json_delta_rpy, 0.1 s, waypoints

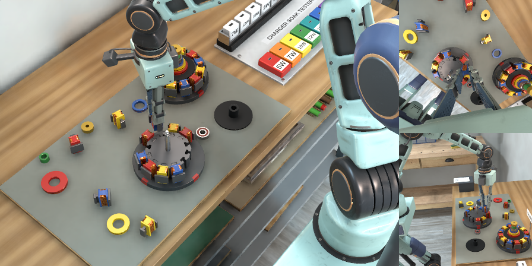R 509 21 132, 1 0 -100, 88 -48 0, 19. Base. Camera -116 623 1106, 41 -49 -77, -77 -64 0

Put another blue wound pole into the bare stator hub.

{"arm": {"position": {"x": 2.1, "y": -8.7, "z": -14.0}, "rotation": {"roll": 0.0, "pitch": 0.0, "yaw": -1.5}, "grip": 0.00}, "base": {"forward": 0.0, "left": 0.9, "turn_left": 0.0}}
